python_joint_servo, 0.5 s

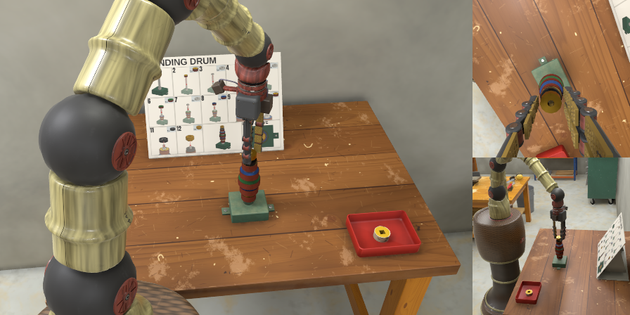R joints 17 15 30 88 0 48 83, 585 -174 1011, -1 -1 -100, 99 -17 0, 41. Torso joints 260. Camera -368 -258 1783, 76 10 -64, 13 -99 1
arm.servo_j([0.302, 0.254, 0.523, 1.528, -0.007, 0.836, 1.443])
arm.gripper.move(0.041)
torso.move(0.260)

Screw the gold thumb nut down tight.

arm.servo_j([0.304, 0.250, 0.525, 1.533, -0.003, 0.828, 0.368])
